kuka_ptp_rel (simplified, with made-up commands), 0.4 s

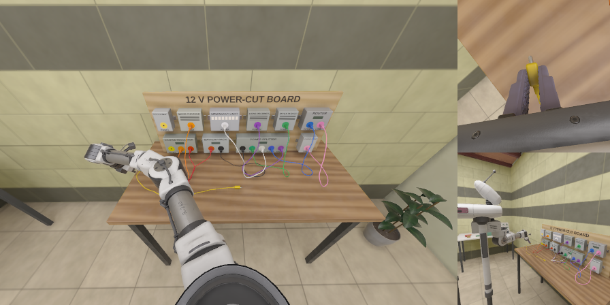R joints -27 87 -97 48 62 -88 102, 777 486 868, 48 -21 -85, -41 -91 -1, 13. Torso joints 642. Base. Camera 254 5 1443, 76 4 -65, 6 -100 0

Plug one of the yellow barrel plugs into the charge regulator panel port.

PTP_REL {A1 7.73, A2 0.10, A3 0.66, A4 4.78, A5 -1.54, A6 6.93, A7 -12.23}
GRIP(0.3)
